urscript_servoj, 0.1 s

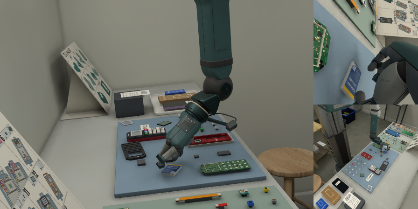R joints -29 96 85 -51 -42, 527 241 830, 48 -19 -85, 49 87 8, 28, tips 16 17 107, 16 77 108, 6 44 74. Torso joints 951. Camera 462 1191 1249, 8 -96 -26, -99 -5 -9
servoj([-0.4979, 1.6744, 1.4789, -0.8955, -0.7277])
rq_move(180)
set_thumb([0.016, 0.017, 0.107])
set_index([0.016, 0.077, 0.108])
set_middle([0.006, 0.044, 0.074])
set_torso([0.951])

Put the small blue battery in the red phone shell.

servoj([-0.4853, 1.6739, 1.4806, -0.9032, -0.5258])
rq_move(185)
set_thumb([0.016, 0.018, 0.107])
set_index([0.016, 0.076, 0.108])
set_middle([0.006, 0.044, 0.075])
